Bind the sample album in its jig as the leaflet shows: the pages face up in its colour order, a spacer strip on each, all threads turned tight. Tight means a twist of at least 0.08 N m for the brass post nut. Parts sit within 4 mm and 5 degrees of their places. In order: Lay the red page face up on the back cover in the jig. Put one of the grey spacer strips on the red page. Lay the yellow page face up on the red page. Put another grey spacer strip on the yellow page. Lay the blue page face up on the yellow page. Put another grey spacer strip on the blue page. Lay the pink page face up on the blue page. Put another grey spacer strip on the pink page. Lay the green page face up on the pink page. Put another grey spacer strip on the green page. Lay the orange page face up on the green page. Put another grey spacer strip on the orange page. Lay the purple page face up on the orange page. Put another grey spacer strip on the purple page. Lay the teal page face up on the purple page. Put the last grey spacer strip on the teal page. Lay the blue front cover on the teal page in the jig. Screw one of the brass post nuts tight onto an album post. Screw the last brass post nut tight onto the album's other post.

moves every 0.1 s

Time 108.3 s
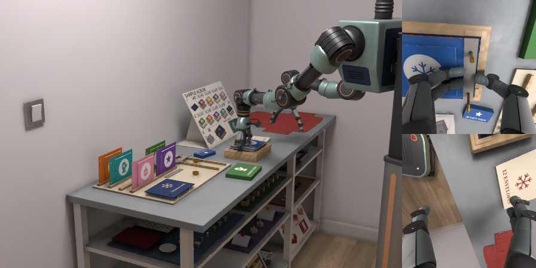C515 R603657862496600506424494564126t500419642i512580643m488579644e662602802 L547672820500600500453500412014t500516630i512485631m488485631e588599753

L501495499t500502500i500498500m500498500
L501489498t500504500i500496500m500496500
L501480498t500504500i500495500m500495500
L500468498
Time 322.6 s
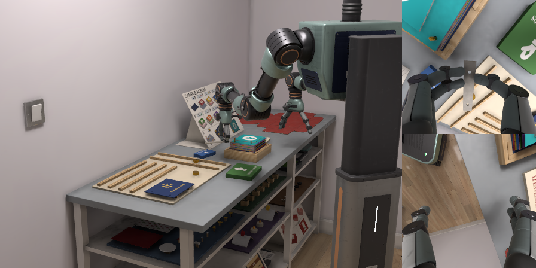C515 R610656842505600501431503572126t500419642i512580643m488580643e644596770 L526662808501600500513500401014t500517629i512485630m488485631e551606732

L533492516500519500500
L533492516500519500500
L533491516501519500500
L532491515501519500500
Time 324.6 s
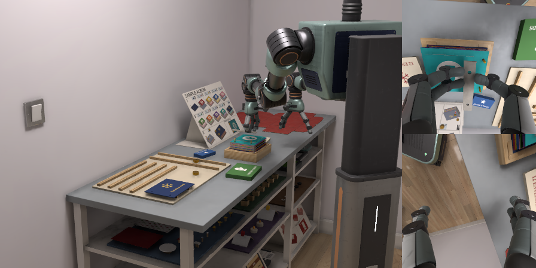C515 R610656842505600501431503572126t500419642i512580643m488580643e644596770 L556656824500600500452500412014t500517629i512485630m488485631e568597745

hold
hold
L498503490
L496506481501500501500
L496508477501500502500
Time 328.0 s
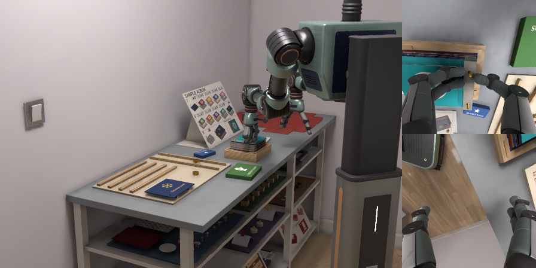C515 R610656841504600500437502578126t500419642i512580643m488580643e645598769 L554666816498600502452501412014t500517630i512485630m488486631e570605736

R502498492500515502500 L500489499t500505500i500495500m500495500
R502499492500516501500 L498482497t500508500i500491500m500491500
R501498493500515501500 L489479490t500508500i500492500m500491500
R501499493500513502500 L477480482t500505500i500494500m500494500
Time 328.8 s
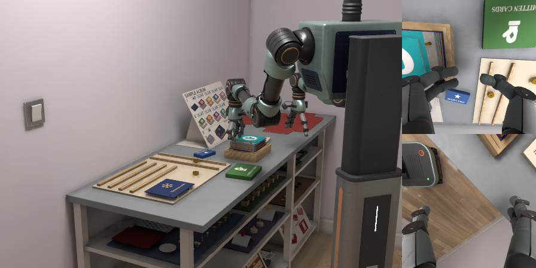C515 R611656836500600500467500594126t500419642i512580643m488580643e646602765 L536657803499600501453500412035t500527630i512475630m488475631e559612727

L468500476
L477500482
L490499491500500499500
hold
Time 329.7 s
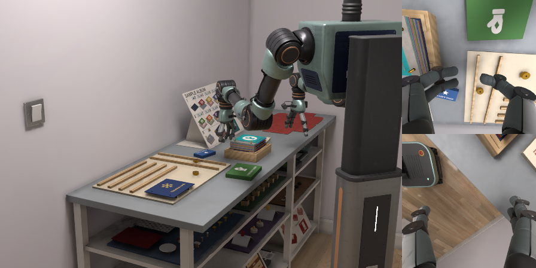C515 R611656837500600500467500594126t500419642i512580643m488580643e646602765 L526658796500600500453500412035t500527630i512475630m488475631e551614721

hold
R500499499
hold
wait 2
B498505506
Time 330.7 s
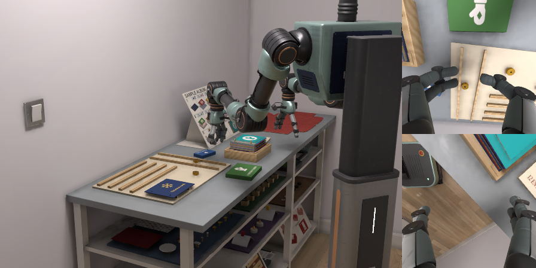C515 R594656830499600499460500592126t500419642i512580643m488580643e633602760 L512658783500600500459500409035t500527630i512475630m488475631e542614710

B480551558
B478557566
B477559569
B475562573
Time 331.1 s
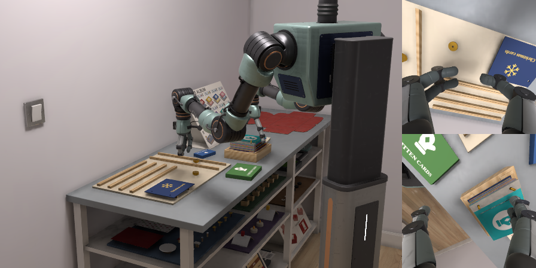C515 R549656804500600500444500583126t500419642i512580643m488580643e601602744 L477658744500600500476500403035t500527630i512475630m488475631e520614678

B473566578
B473566577
B473565576
B475561571
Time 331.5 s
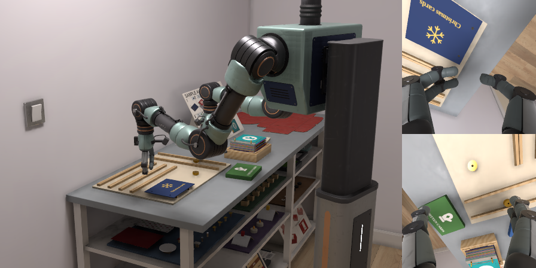C515 R503656764500600500427501569126t500419642i512580643m488580643e567602716 L446658689501600500499500400035t500527630i512475630m488475631e503614634

B477557567
B480551560
B483544552
B487536541
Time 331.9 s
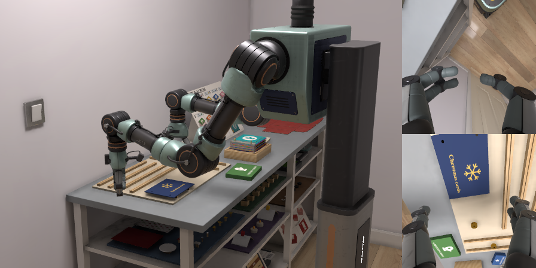C515 R474656725500600500416500555126t500419642i512580643m488580643e545602690 L431658641500600501516501401035t500527630i512475630m488475631e496614598

B490528532
B494517520
hold
hold
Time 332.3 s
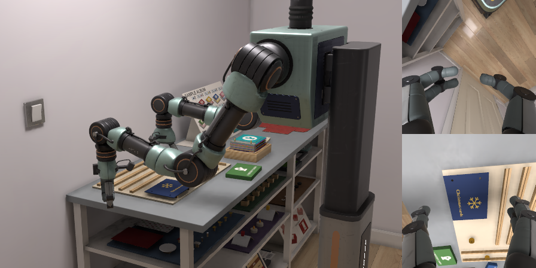C515 R465656709500600500413500549126t500419642i512580643m488580643e538602679 L427658622500600501523501403035t500527630i512475630m488475631e495614584

hold
hold
hold
hold
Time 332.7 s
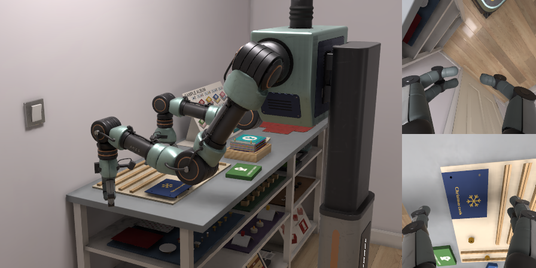C515 R465656711500600500413500550126t500419642i512580643m488580643e539602679 L428658625500600500522500403035t500527630i512475630m488475631e495614584

hold
hold
hold
hold
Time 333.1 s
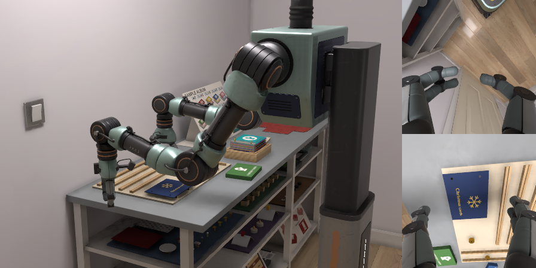C515 R465656710500600500413500549126t500419642i512580643m488580643e539602679 L427658624500600500522500403035t500527630i512475630m488475631e495614584

hold
R501507497
R501516495500499500500
R500524493500498500500
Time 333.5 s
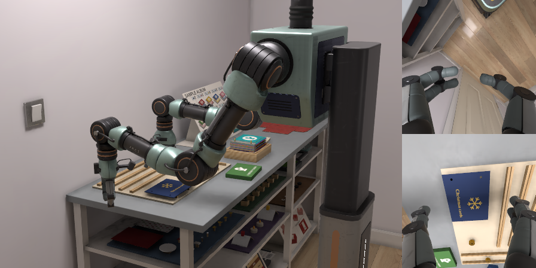C515 R465659709500600500413501549126t500419642i512580643m488580643e539602679 L427658624500600500522500403035t500527630i512475630m488475631e495614584

R499526493
R500523494500499501500
R501516496500499501500
R501508497
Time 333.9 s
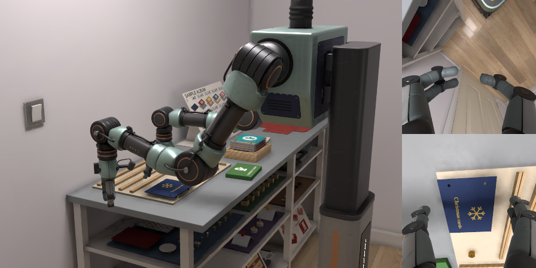C515 R465669707500600500412500547126t500419642i512580643m488580643e539602678 L427658624500600500522500403035t500527630i512475630m488475631e495614584

hold
hold
hold
hold
R503506502
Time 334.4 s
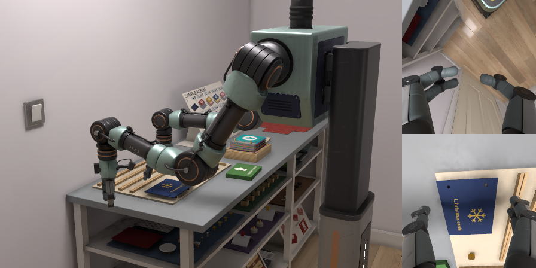C515 R464670707500600500412500547126t500419642i512580643m488580643e539602678 L427658624500600500522500403035t500527630i512475630m488475631e495614584

R504513503
R505517503501500500500
R504516502
R503515501
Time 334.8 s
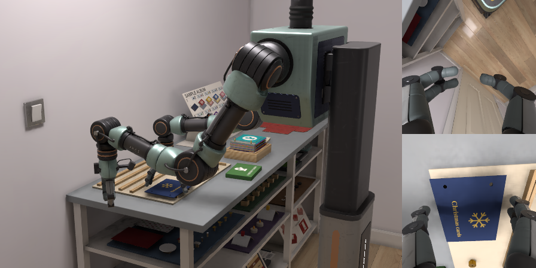C515 R466677708500600501412500547126t500419642i512580643m488580643e539602680 L427658624500600500522500403035t500527630i512475630m488475631e495614584

R502511501500500500500
R502506500
hold
hold
hold
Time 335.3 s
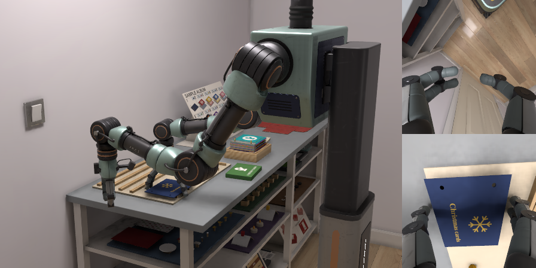C515 R466680708500600500412500547126t500419642i512580643m488580643e538601681 L427658624500600500522500403035t500527630i512475630m488475631e495614584

Rt500510503i500496503m500494503
hold
Rt500507503i500495503
Rt500499501i500492502m500496502
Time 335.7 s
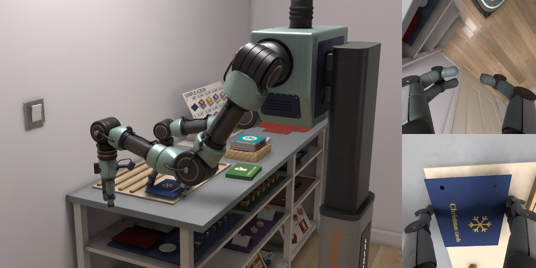C515 R466680708500600500412500547126t500427645i512576646m488575646e538601681 L427658624500600500522500403035t500527630i512475630m488475631e495614584

Ri500493501m500496501
Rt500501500i500495500m500494500
Rt500504500i500496500
Rt500501500i500501500m500496500
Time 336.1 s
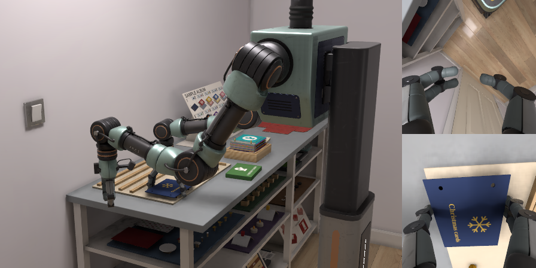C515 R466680708500600500412500547126t500426645i512570646m488570646e538601681 L427658624500600500522500403035t500527630i512475630m488475631e495614584

Rt500507503i500494502m500495502
Rt500516506i500487504m500489504
Rt500524506i500482504m500483505
hold
R501499500
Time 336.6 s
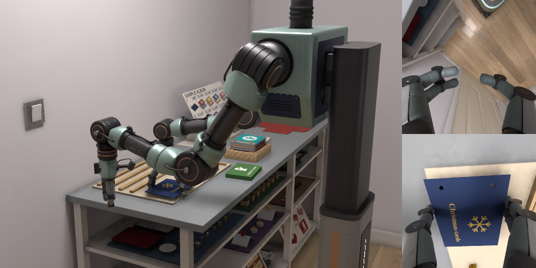C515 R466680708500600500412500547124t500428646i512568647m488569647e538601681 L427658624500600500522500403035t500527630i512475630m488475631e495614584

hold
Rm500483504
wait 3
R501488500 L502501506500496500500
R502477503 L504504512500491500500
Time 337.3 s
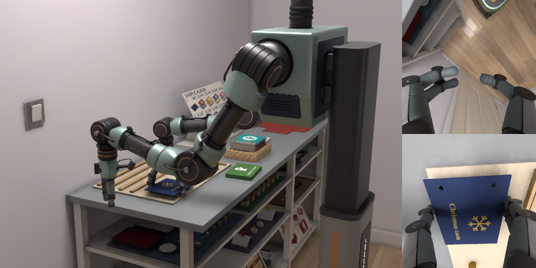C515 R466677708500600500412500547123t500428646i512569647m488569647e539601681 L428659625500600500526500403035t500527630i512475630m488475631e495614585

R504471514500497500500 L506507520500486500500
R508472529500494500500 L508508525500483500500
R509474541500492500500 L508509528500481501500
R511478546500491500500 L508509528500480501500
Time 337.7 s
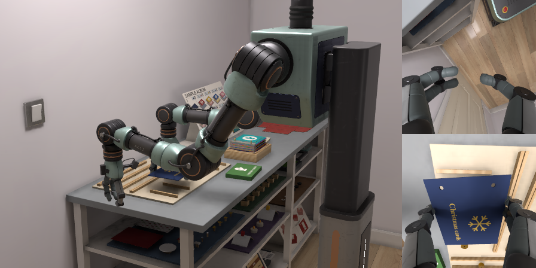C515 R468666721500600501408500539123t500428646i512569647m488569647e540602685 L430663636500600500549500413035t500527630i512475630m488475631e497612592

R511478547500490500500 L508510528500480500500
R511478547500490500500 L508510528500480500500
R510479543500491500500 L508510527500480500500
R510481540500492499500 L508510527500481500500
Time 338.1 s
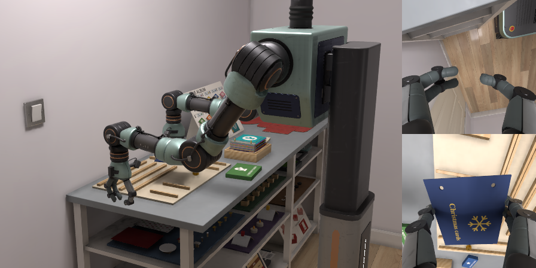C515 R472659738500600500404500528123t500428646i512569647m488569647e541598698 L433667646500600500570499428035t500527630i512475630m488475631e498609600

R508485531500493500500 L507509526501482501500
R506489522500495500500 L507508524501482501500
R504494510 L506506518500486500500
R501496502 L505504513500491500500
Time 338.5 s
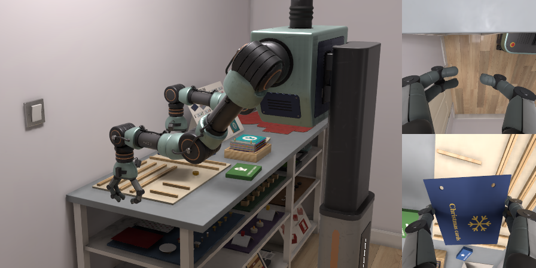C515 R474654749500600500402500520123t500428646i512569647m488569647e541593704 L436671657500600499586499449035t500527630i512475630m488475631e498605607

R501498498501500500500 L502502505500495500500
hold
L501498499
hold
hold
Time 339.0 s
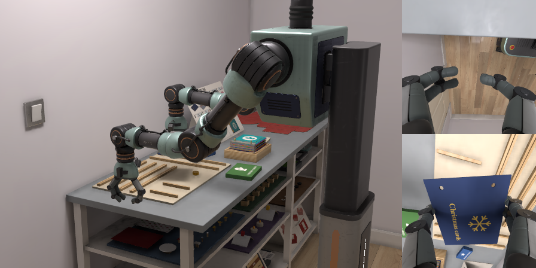C515 R474654748500600501402500520123t500428646i512569647m488569647e541593704 L436671658500600500587500451035t500527630i512475630m488475631e497604608

hold
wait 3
B500497499
B502489494
R501499499 B503477487
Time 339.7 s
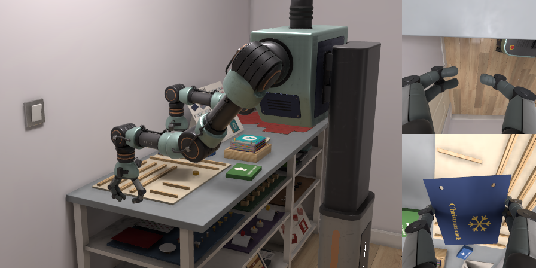C515 R475654750501600501402500521123t500428646i512569647m488569647e542593706 L437671660500600500587500451035t500527630i512475630m488475631e498604610

L502499502500500501500 B505465480
B506453474
Rt500521505m500482504 B507444469
B507437465
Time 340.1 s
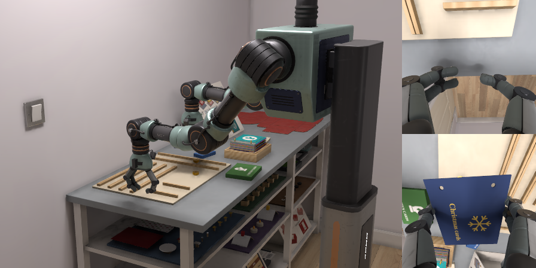C515 R493654773501600501404500528123t500428646i512569647m488569647e557593725 L448672687500600500583500445035t500527630i512475630m488475631e506604632

B508434463
B508432462
B508435463
B507437464
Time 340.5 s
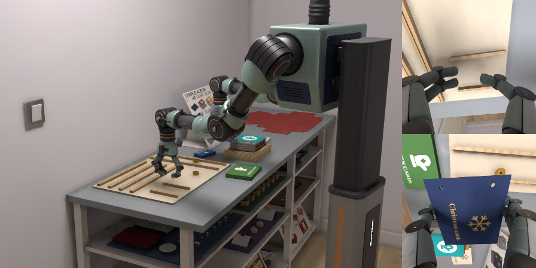C515 R524655807500600500407500538123t500428646i512568647m488569647e581593751 L470672726500600500577500436035t500527630i512475630m488475631e521604664

B507443468
B506453473
B505462478
B503473485
